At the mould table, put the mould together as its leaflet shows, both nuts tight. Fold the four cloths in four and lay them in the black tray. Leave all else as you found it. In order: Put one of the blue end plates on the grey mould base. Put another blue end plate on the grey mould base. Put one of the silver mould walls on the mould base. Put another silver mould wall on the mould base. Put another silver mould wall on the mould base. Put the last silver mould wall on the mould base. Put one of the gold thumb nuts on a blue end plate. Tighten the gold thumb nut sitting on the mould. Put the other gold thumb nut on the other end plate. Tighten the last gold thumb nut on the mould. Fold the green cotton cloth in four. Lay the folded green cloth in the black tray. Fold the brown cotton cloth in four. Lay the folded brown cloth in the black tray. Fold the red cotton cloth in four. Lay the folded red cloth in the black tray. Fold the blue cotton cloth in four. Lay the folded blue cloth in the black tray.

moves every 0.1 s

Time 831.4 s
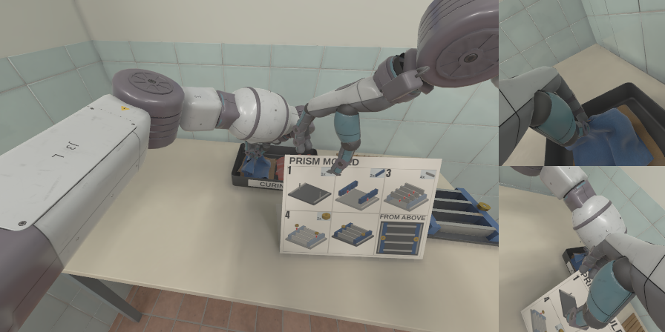C540 R536561331500600500445500583070t521513653i530603654m506603654e655525262 L506623412485597517597518484000t521451652i525431654m509444578e453540337 E506540

L504511500
L504510500
L504508500
L503507500
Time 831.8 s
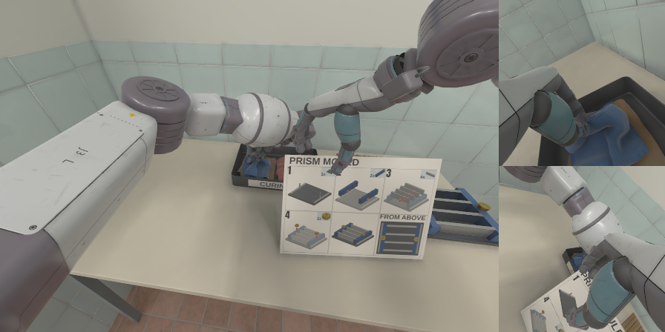C540 R536561331500600500445500583070t521513653i530603654m506603654e655525262 L508627412484597517597518484000t521451652i525431654m509444578e455543337 E506540

L502506500
L501504500
L501502500
hold
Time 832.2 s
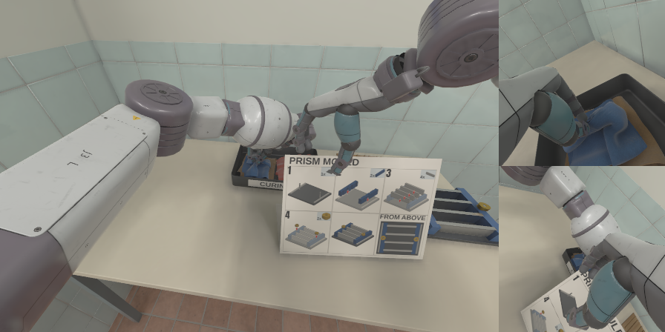C540 R536561331500600500445500583070t521513653i530603654m506603654e655525262 L508629412485597517597518484000t521451652i525431654m509444578e456544337 E506540

hold
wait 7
L501495500499500499500
L502490500499499497500
L502484500498499495500e493488501
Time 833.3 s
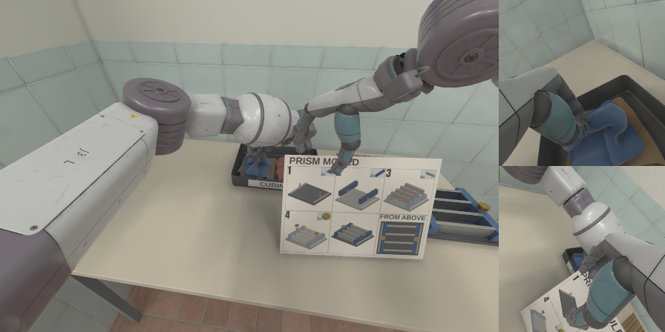C540 R536561331500600500445500583070t521513653i530603654m506603654e655525262 L509626412487598516598516485000t521451652i525431654m509444578e455544337 E506540

L503482500498500494500
L504478501497500493500
L505477501497499493500
L505478501497499493500
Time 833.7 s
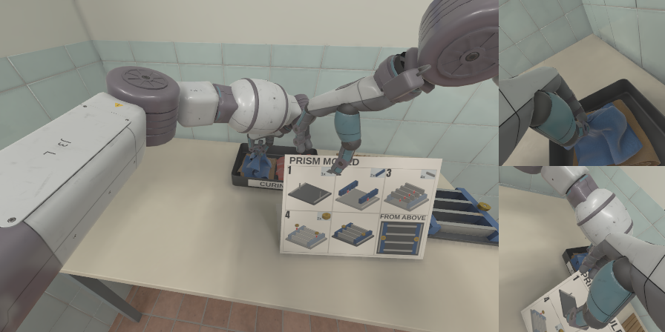C540 R536561331500600500445500583070t521513653i530603654m506603654e655525262 L511618412496599513599506485000t521451652i525431654m509444578e451538337 E506540

L508480500497500493500
L512482500498500493500
L515485500498499493500e503494500
L518489500498499493500e505495499
